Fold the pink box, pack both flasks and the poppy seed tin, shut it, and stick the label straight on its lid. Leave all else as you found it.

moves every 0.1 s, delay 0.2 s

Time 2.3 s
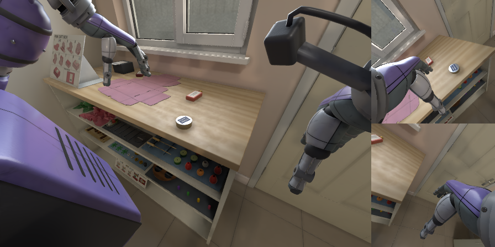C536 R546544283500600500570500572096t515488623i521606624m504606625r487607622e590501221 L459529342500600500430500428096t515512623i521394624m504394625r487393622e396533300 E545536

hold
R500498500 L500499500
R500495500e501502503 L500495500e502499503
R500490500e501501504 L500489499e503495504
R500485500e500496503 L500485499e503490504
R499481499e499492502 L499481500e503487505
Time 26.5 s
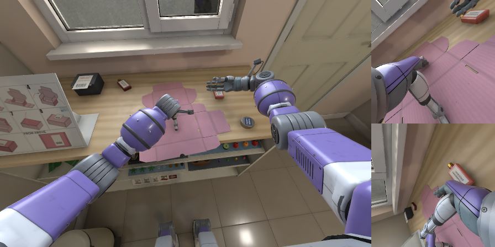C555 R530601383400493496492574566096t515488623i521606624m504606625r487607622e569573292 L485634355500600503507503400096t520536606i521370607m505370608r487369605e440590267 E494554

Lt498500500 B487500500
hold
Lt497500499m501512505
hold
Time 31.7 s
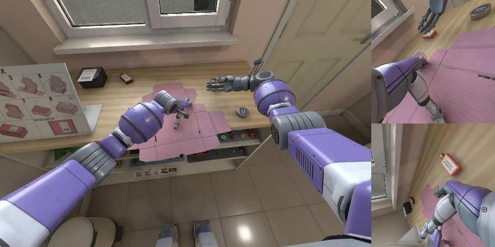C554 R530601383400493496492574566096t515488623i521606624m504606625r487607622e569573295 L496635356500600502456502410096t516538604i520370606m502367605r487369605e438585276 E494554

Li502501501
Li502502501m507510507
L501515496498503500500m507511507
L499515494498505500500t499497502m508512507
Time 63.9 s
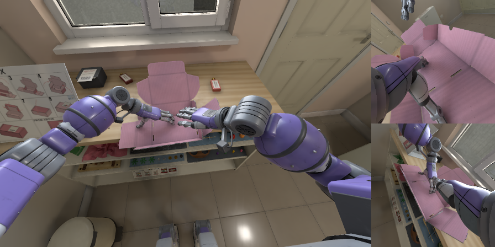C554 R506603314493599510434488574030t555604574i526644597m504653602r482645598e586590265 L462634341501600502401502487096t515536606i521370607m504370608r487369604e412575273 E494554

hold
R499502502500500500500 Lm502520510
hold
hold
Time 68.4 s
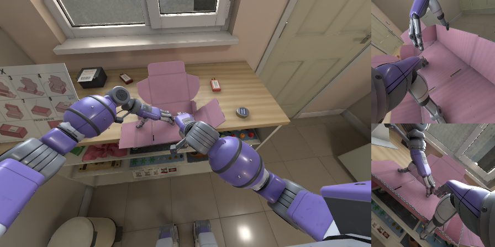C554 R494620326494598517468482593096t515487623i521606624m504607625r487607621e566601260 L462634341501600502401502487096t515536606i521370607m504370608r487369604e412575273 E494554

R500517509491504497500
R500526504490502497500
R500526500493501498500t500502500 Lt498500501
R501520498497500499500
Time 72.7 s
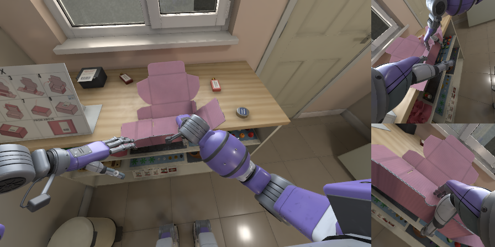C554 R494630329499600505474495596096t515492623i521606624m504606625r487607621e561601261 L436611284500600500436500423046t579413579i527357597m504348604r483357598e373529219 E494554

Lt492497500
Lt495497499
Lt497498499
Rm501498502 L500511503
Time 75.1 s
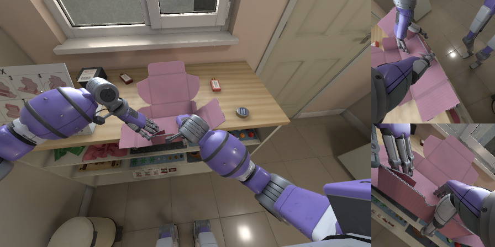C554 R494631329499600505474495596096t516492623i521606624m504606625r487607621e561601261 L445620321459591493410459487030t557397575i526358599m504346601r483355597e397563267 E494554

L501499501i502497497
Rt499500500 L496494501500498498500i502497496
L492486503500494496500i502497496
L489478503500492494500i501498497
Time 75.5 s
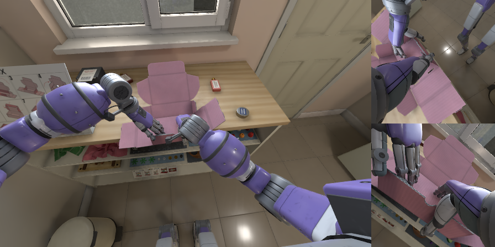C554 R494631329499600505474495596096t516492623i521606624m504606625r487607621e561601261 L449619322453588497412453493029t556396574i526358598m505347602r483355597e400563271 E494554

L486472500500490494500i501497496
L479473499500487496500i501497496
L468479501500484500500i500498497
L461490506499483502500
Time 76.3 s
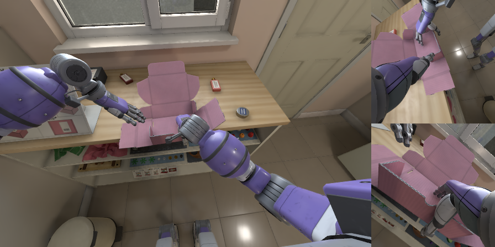C554 R494631329499600505474495596096t515491623i521606624m504606625r487607621e561601261 L427605324462591481418458461030t556396574i527357598m505347602r483355597e389556263 E494554

L474518530499488503500i500499498e512500517
L483518537500489502500i500497497e519501524
Rm501500502 L494517543500490501500e529502532
L507517542500491501500
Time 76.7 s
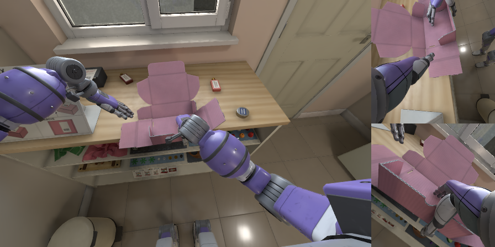C554 R494631329499600505474495596096t515491623i521606624m504606625r487607621e561601261 L414612335463589472428453448029t556396574i527358600m505347602r483355597e395556270 E494554

L519518535501494501500
L524516519
L520509500501501500500i500501500
Rt501501501m500500502 L513503486501504499500
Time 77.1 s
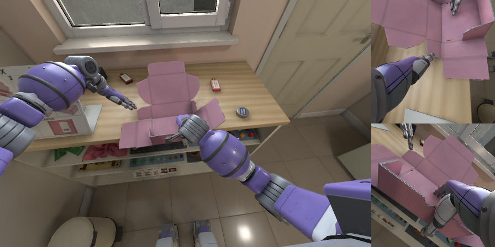C554 R494631329499600505474495596096t515491623i521606624m504606626r487607621e561601261 L417619349466588467435453440030t556396574i527355596m505347602r483355597e406557280 E494554

L505499480501506499500i500501501
L502498477500507499500
L501499475499507499500i504501502
Rt500501500 L503500475499507499500i507503504
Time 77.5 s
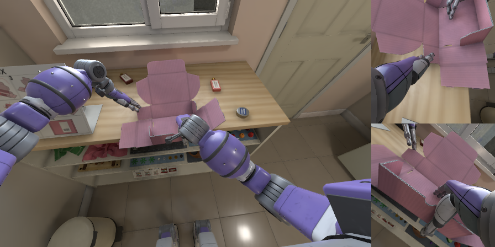C554 R494631329499600505474495596096t516491623i521606624m504606626r487607621e561601261 L422619344466590472432455442031t556396574i521354593m505347602r483355597e401560275 E494554

Rt500501500 L507497480500505499500i505503503
L514495484501501498500i505503503
L522494489501498497500
Rm500500501 L526494493502496497500i502501501
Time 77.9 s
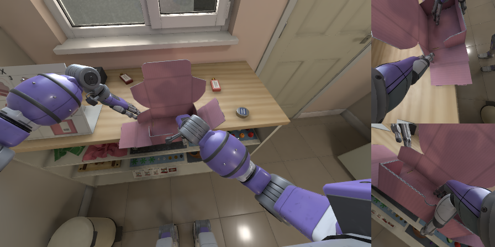C554 R494631329499600505474494596096t516492623i521606624m504606626r487607621e561601261 L425618334465590475427457446029t556396574i527357597m505347602r483355597e395560267 E494554

L528497494502494496500
L528501494503491495500e498503495
L527506495505487494500
L527510495506484494500i500498498
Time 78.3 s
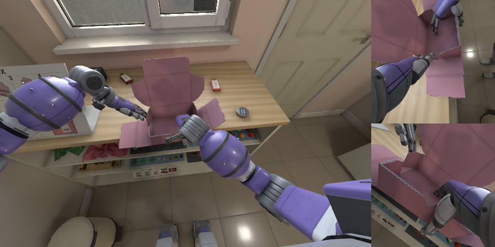C554 R494631329499600505474495596096t516492623i521606624m504606625r487607621e561601261 L436615330472593476430463439028t556396574i528359600m505347602r483355597e394562265 E494554

L529512496507483494500i498498498
Rt499500500m501500501 L529514499507483494500i498498498
L529517502507483495500m502498498
L527518504506483496500
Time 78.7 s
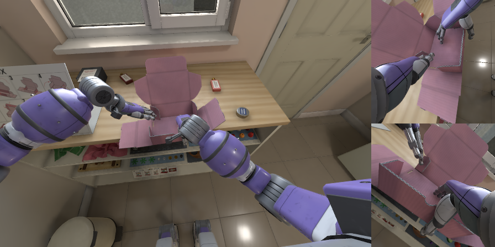C554 R494631329499600505474495596096t516492623i521606624m504607625r487607621e561601261 L447619328483596479442474423028t556396574i528358598m503348603r483355597e394565262 E494554

L525517505505484497500m501498498
L520515505503487498500
Rm501499502 L511510505501493499500
L504505504500497500500
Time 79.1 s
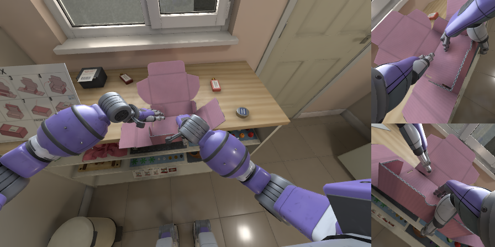C554 R494631329499600505474495596096t515492623i521606624m504607625r487607621e561601261 L460626329495599486465485408030t556396574i527357597m505346601r483355597e401575261 E494554

L501503503
Rt501500500 Lm500501501
Rm500499503
hold
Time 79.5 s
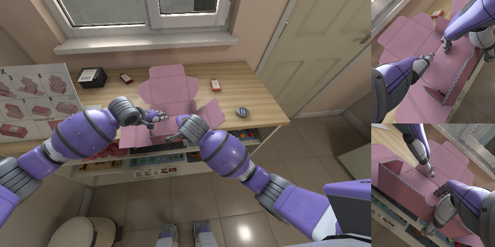C554 R494631329499600505474495597096t515492623i521606624m504607625r487607621e561601261 L462628330496599487469486406030t556396574i527357597m505345601r483355597e403577262 E494554

Lm501501501
L499503502
L498499502499501500500m501502502
Rt500501500 L494490502499504500500
L491479499499506500500
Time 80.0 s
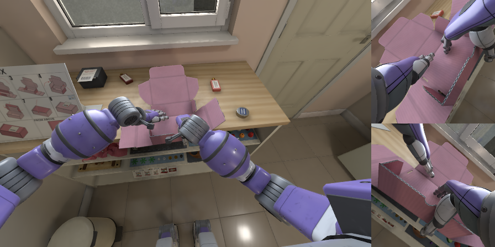C554 R494631329499600505474495596096t516491623i521606624m504606626r487607621e561601261 L462628331496599487469487406030t556396574i527357597m505345600r483355597e402576262 E494554

L490471494500507500500m500501501
Rm501500501 L491468490499507500500m499500500
L490465490499509500500m499499499
Rt499500500 L487470504498514502500
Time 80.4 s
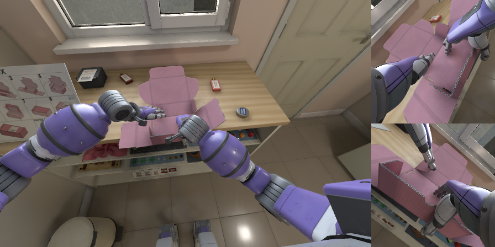C554 R494631329499600505474494596096t516492623i521606624m504606626r487607621e561601261 L459618328495599488461487409029t556396574i527357597m505348603r483355597e397570260 E494554

L483484529497522503500
L481493548496527503500
L481496555495529503500
L484496553496528504500
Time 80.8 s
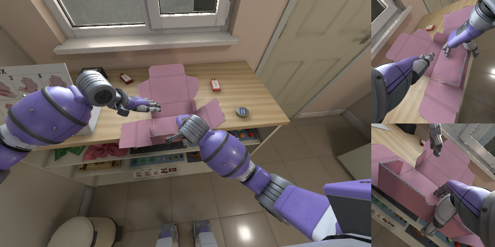C554 R494631329499600505474495597096t515492623i521606624m504607625r487607621e561601261 L452608334488598487439482423030t556396574i527357597m504347602r483355597e397563268 E494554

L486496549498525503500
Rm500499502 L487498542498522503500
L491500528499515502500
L496501513
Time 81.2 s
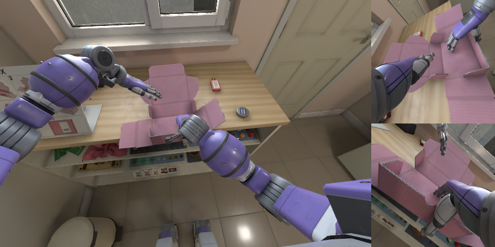C554 R494631329499600505474495596096t515492623i521606624m504607625r487607621e561601261 L445605355479597488415476453030t556396574i527357597m504347602r483355597e412556285 E494554

Rt501500500
hold
L499502501500500501500
hold
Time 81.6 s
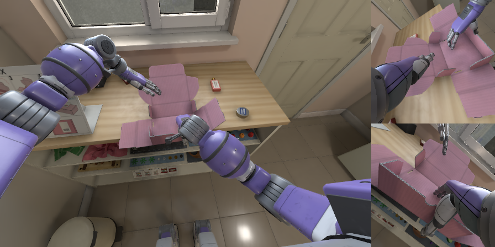C554 R494631329499600505474495596096t515492623i521606624m504607625r487607621e561601261 L444605360477597489412475461030t556396574i527357597m504347602r483355597e415554288 E494554

Li500501501
Lt501501501i499512510m500506505r500501502
Lt504503502i497535516m500526516r501514511
Lt505505504i497550509m500549515r503540517
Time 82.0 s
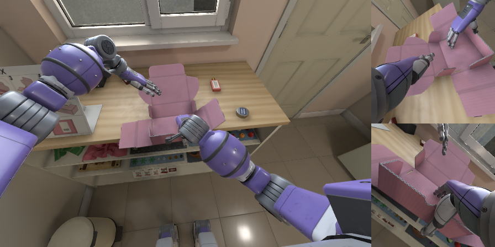C554 R494631329499600505474495596096t516491623i521606624m504606625r487607621e561601261 L444605359476597490412474461029t556396574i527358598m504347602r483355597e415554288 E494554

Lt506506503i498545499m500554505r503554508
Rt500501500 Lt505504502i499528492m500540494r502546497
Lt504503501r501525494
Lt502502501m500508496r501510497
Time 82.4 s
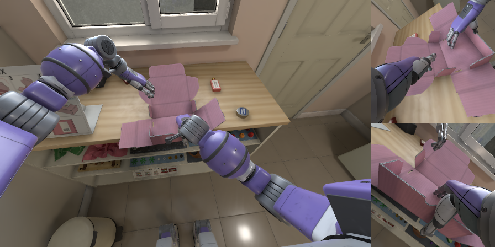C554 R494631329499600505474495596096t516491623i521606624m504606625r487607621e561601261 L444605359476597490412474461000t560401578i524408610m504396618r485395614e415554288 E494554

Lt501502501r501504498
Rt499500500
hold
hold
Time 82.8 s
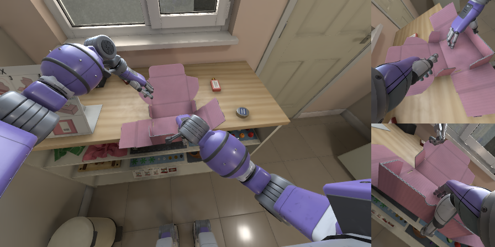C554 R494631329499600505474495596096t516492623i521606624m504606625r487607621e561601261 L444605359476597490412474461000t564404579i523420605m504416611r487420607e415554288 E494554

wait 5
Rt500500501
hold
Rt501501500
hold
Rt501501500
hold
hold
hold
Rt500501500
hold
hold
Rm501499502
hold
L499503502
Rt499500500 L500515503
L501528503
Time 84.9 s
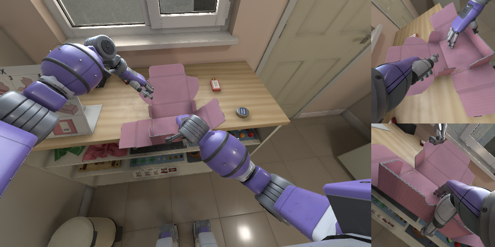C554 R494631329499600505474495596096t516492623i521606624m504607625r487607621e561601261 L443605360476597490412474461000t565405579i523420605m504416611r487421606e415554288 E494554

L502526496500502500500
L503516487500505500500
L502507481500506500500
L503502478500506500500e480504486
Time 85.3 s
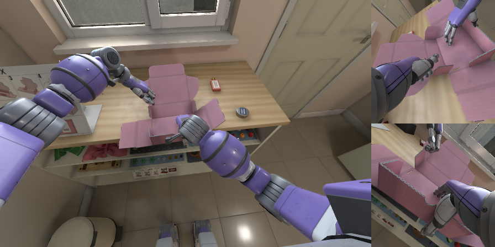C554 R494631329499600505474495596096t515492623i521606624m504606625r487607621e561601261 L444614358476597490411474463000t565405579i523420605m504416611r487421606e417558287 E494554

L503502476499507500500i500499501
L503505476499509501500i500498502
L503506478500509502500
L503507478500510502500m501499501
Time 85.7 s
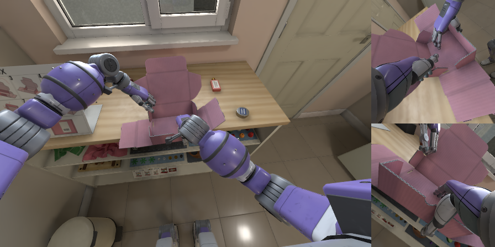C554 R494631329499600505474495596096t515492623i521606624m504607625r487607621e561601261 L446614347475597494407474474000t565405579i523421604m504417610r487421606e407561280 E494554

L503507477500510502500i500499500
L503507478500510503500
Rm500499501 L503508479502509503500i500500499m501498502
L503511481504508502500
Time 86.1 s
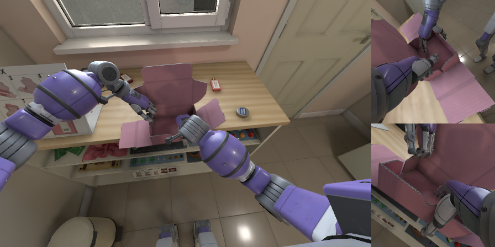C554 R494631329499600505474495596096t515492623i521606624m504607625r487607621e561601261 L448615337472596500405472487000t565405579i523419605m505417610r487421606e402563274 E494554

Rt501500500 L502514485503503501500m500497502
Rm500498502 L501514492502497501500
L500516495501495501500m500497501
L498518497499495501500r500498502
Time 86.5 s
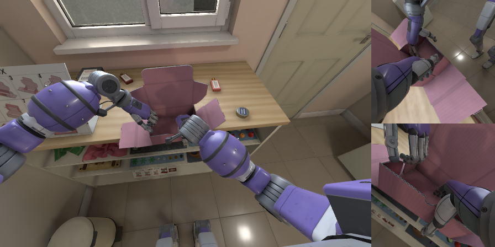C554 R494631329499600505474495596096t516492623i521606624m504607624r487607621e561601261 L449618332471595507405472490000t565405579i523419605m505417611r487423605e399564270 E494554

Rm500497503 L497518498497496502500m500495502
Li501498502m499494503r499497503
Li502497503m499493503
Rt499500500m500496503 Li502496503m499492503r499496504
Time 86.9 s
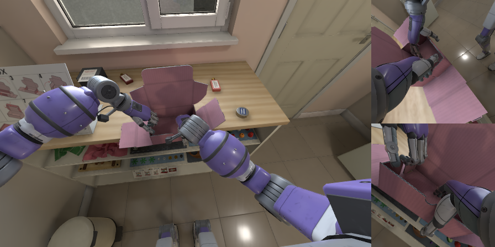C554 R494631329499600505474495596096t516492623i521606624m504608625r487607621e561601261 L450619331473596508405475483000t565405579i522422603m505419610r487424604e397566267 E494554

hold
Li503495504m499491504r498495504
Li503494504r498495504
Rm500495502 Lm499490504r498495505
R501511500 Li504493504
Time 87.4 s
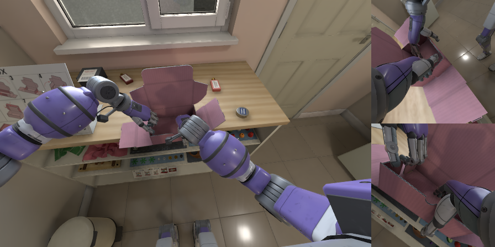C554 R494631329499600506474494596096t515492623i521606624m504608625r487607621e561601261 L450619331474596509405475483000t565405579i522422604m505418610r487423604e397566267 E494554

R501506499m501495502 Lm498491503
R501499498
R501492498495499499500t500498500m500493502 Li504493503
R501481496498496500500t500497500m500492502e506495508 Li505493502
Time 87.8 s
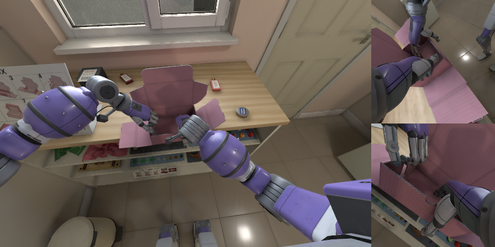C554 R494630328499600504474496597096t515492623i521606624m504610625r487607621e561601261 L450619331474596509404476484000t565405579i522421605m505415611r487421606e397565266 E494554

R502468494501492501500t500497500m500499499e512493509 Lm498495502r497498503
R503461491502489501500m500503498e514493509 Lm498496502
R503459490503488501500e513492510 Lm498498502
R511467490502485501500m500503499 L493518499496499506500i505497503m498499502r497500502
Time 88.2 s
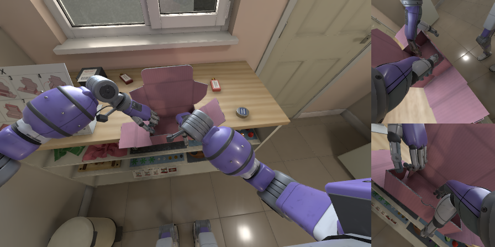C554 R495620325499600504466496594096t515488623i521606624m504602627r487607621e565599264 L450619331475596509404476484000t565405579i522418605m505412612r487419607e397565266 E494554

R529481491501479500500 L493517499497499506500
R544492490500474500500 L494516499i505498503m498500502r497501502
R548496490499472500500 L495514499497499506500
R549499491499470501500 L495513499498499506500i504497502m498499502
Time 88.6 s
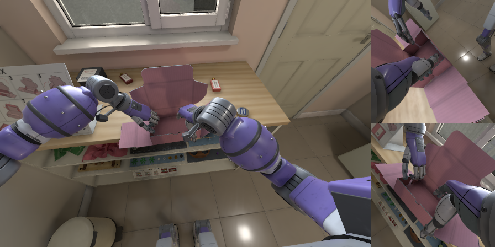C554 R504608320496600507443493581096t515488623i521606624m504606625r487607621e583592264 L450618331475596510404476484000t565405579i523419605m505414611r487420607e397565266 E494554

R548504492500470503500 L495512499499499506500r498499501
R546511493501472506500 L496511499
R547515494502472507500e536462477 L496510500499500505500r499499500
R546518497503475508500e522475480 L497509500m499497502
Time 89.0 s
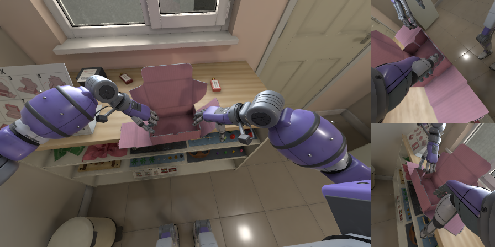C554 R522607316493600505416491554096t515488623i521606624m504606625r487607621e603578258 L450618331473596511405475484000t565405579i524420605m504416611r486422607e397565265 E494554

R543522501503480510500e509491484 L497507500499500504500
R542524506503487511500e500504487 L498506500i502496502
R540526509503495512500 L498505500500500503500r501499499
R537527511502500512500 L499504500501500503500i500497501m499497501r502500499
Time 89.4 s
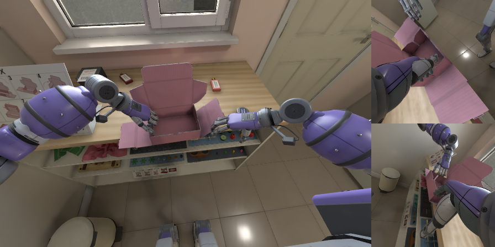C555 R544616315477597504404476517096t515488623i521606624m504606625r487607621e614568247 L449618331471595512405473484000t565405579i525419606m505416612r485421607e397565265 E494554

R536529512502501512500 L498503500
R529524510501501510500 L499503501500500502500
R514512505 L499503501i500499500m500499501
R504504501500500501500 Li500500499
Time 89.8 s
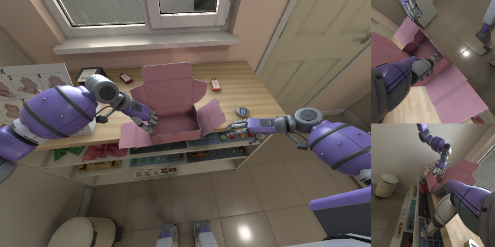C555 R559626320459591507411458516096t515488623i521606624m504606625r487607621e609576246 L449617331470594514405472484000t565405579i525417606m504414612r487421606e396564265 E494554

Li499501499
Lm501500500
Rt500499500i500501500 Li499501500m501500500
Rt500494498i500507497m500504498r500501499 Li499501500
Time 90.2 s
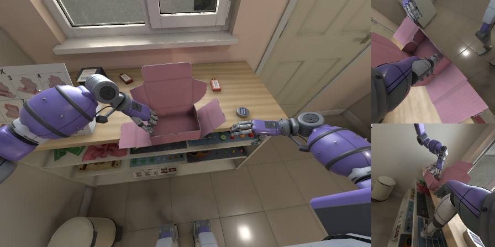C555 R561628320456590508412455516096t515488623i521606624m504606625r487607621e608577247 L449617331469594514405472484000t565405579i525418605m504415612r487421606e396564265 E494554

Rt499486493i500515491m500512493r500508496 Li499502499
Rt500481488i500518488m500519488r500514491 Lm499500500
Rt499483487i500515488m500519486r500516489 Li499501500
Rt500489490i500510490r500515488
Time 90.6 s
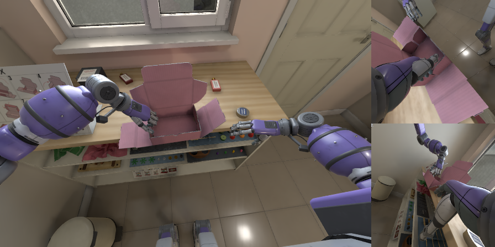C555 R561628320456590508412456516096t515478619i521616619m504614621r487612619e608576246 L449617331469594514406471484000t565405579i523420605m505415611r487421606e396565265 E494554

Rr500511491
Rm500502498
hold
R496501505500501502500i500501500
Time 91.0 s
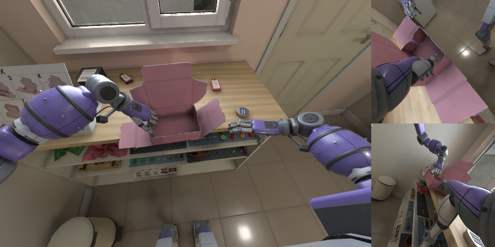C555 R561628320456590508412456516096t515464607i521629607m504629609r487628606e608576246 L449617331469594514406471484000t565405579i522420605m504416611r487421606e396565265 E494554

R489502514501502506500 L500501501i501499500
R482501519502502509500
R478499518502501510500
R478495513502500509500 L499501500m500499501
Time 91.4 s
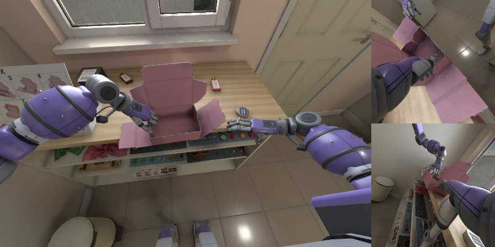C555 R558628324451587509415450517096t515464607i521630607m504630608r487631604e604581250 L449617331469594514406471484000t565405579i523420605m504416611r487421606e397565265 E494554

R478491507501499507500
R478489500 Lm501499501
R477489493500503500500e506499486
R476489489500506498500e510497482 Li500499501
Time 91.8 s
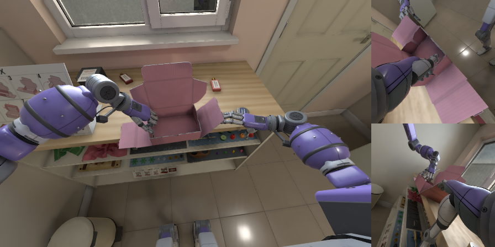C555 R548625329441580511421440515096t515464607i521630607m504630608r487631604e599584253 L449617331469594514406471484000t565405579i523420605m504416611r487421606e396564265 E494554

R476489491500504497500
R477490498500498497500
R478493506499491496500 Lm500499500
R483495509499489496500 L500503500i500499500
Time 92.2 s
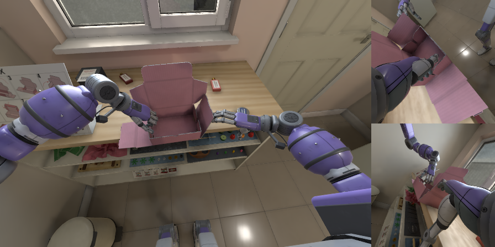C555 R538620325445582513420443519096t515464607i521630607m504630608r487631604e602583249 L449617331469594514406471484000t565405579i523420605m505416612r487421606e396564265 E494554

R492497506i499500500 L499507500498499500500
L499510499497499500500m499499500
R500501500 L499512498496499500500
L498515498495498501500
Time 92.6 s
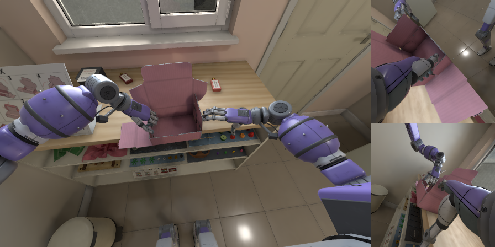C555 R532618327447585507416447511096t515464607i521630607m504630608r487631604e600583256 L449618331470595512405472484000t565405579i522420604m506417610r487421606e397565265 E494554

Ri501500500 L497517498494498501500m498497502
L497518498i502496503
L496517499496499503500m498495503r499498503
Li502495503m498494503
